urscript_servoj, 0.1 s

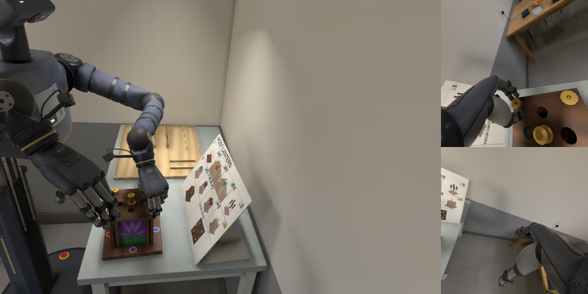R joints 94 95 -62 126 82 -90 45, 400 -420 418, 0 0 -100, 97 -26 0, 96, tips 15 -12 123, 21 106 124, 4 106 125, -13 107 122, -28 104 102. L joints 70 8 -86 99 48 -64 41, 454 -149 172, -1 0 -100, -60 80 0, 29, tips 15 -25 124, 23 -69 125, 6 -69 125, -10 -40 63, -22 -40 58. Torso joints 763. Base. Camera 615 -836 817, 5 87 -50, 99 1 11
servoj([1.6478, 1.6544, -1.0877, 2.2029, 1.4346, -1.5715, 0.7774]) # right
rq_move(0) # right
set_thumb([0.015, -0.012, 0.123]) # right
set_index([0.021, 0.106, 0.124]) # right
set_middle([0.004, 0.106, 0.125]) # right
set_ring([-0.013, 0.107, 0.122]) # right
set_little([-0.028, 0.104, 0.102]) # right
servoj([1.2275, 0.1443, -1.5035, 1.7210, 0.8413, -1.1212, 0.7099]) # left
rq_move(177) # left
set_thumb([0.015, -0.025, 0.124]) # left
set_index([0.023, -0.069, 0.125]) # left
set_middle([0.006, -0.069, 0.125]) # left
set_ring([-0.010, -0.040, 0.063]) # left
set_little([-0.022, -0.040, 0.058]) # left
set_torso([0.763])
set_base([0.000, 0.000, 0.0000])

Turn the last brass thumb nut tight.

servoj([1.6468, 1.6554, -1.0889, 2.2029, 1.4336, -1.5695, 0.7770]) # right
servoj([1.1734, 0.0430, -1.4897, 1.7329, 0.5958, -1.4397, 1.1882]) # left
rq_move(179) # left
set_thumb([0.015, -0.026, 0.124]) # left
set_index([0.023, -0.067, 0.125]) # left
set_middle([0.006, -0.067, 0.125]) # left
set_ring([-0.010, -0.040, 0.065]) # left
set_little([-0.021, -0.039, 0.059]) # left
